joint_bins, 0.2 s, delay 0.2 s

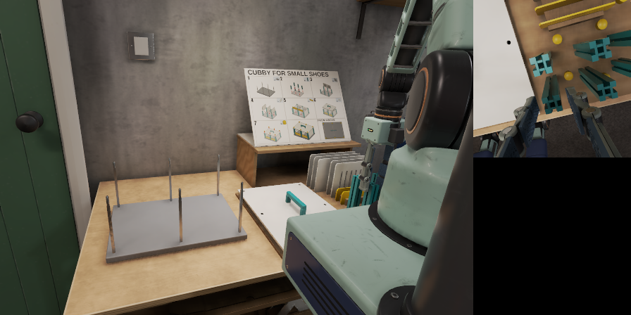R joints 40 35 2 111 -2 35 -37, 389 -280 144, 0 1 -100, 1 -100 -1, 45. Torso joints 403. Base. Camera -166 328 453, 89 -32 -33, -32 -95 4

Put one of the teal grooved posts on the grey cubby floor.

128 128 128 128 128 128 128 82 128 128 128 128
